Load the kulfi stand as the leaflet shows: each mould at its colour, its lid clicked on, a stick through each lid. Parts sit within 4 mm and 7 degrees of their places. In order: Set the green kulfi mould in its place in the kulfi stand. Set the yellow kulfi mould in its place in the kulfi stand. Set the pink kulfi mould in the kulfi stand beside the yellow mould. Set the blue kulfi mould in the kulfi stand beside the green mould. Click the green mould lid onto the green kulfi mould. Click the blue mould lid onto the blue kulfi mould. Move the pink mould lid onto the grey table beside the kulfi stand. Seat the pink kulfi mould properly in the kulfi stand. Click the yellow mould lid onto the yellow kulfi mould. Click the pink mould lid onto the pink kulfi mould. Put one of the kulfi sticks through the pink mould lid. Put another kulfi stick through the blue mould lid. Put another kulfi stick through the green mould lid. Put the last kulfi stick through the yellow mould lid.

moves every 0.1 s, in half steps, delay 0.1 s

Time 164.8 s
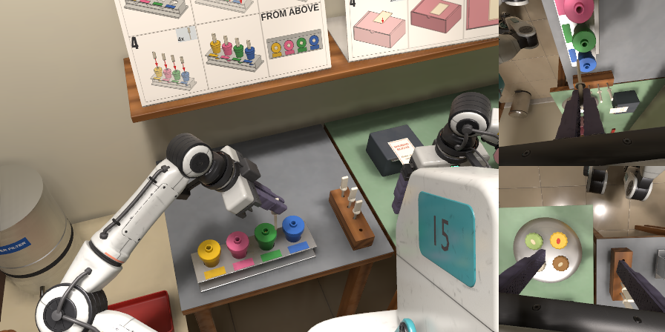C548 R584688390500600500400500493128e648637354 L497675384557580516473500596006e415654319

L420514496
L440512498
L467508501
hold
L500500500
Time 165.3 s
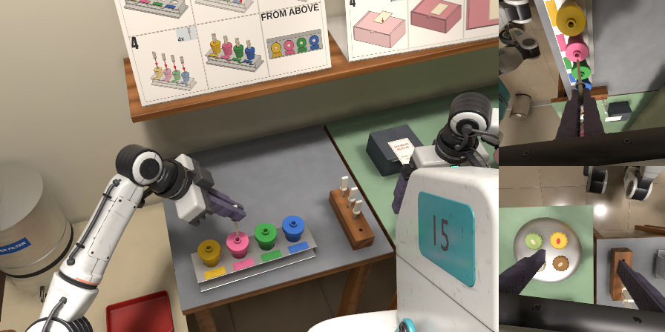C548 R584688390500600500400500493128e648637354 L481678383557580516472500596006e412658313

hold
L500500500
L500508500
L501516499
L501522499
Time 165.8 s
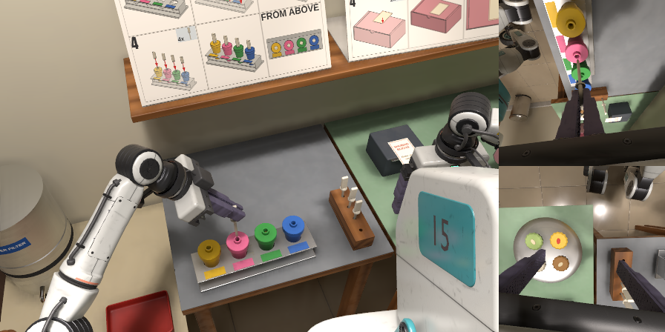C548 R584688390500600500400500493128e648637354 L481679383557581516472500596006e412658312

L500528500
L500542500
L500556500
L500558500e495508482
L500552500e495510485
